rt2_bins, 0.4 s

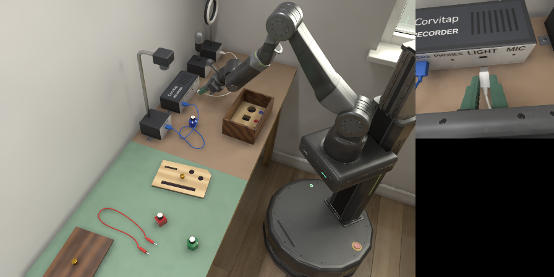R 441 -550 53, 47 -49 -73, -72 -69 0, 15. Base. Camera 922 652 1133, -26 -62 -74, -92 39 0

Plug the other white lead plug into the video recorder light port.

0 133 123 128 128 128 128 237 128 128 128
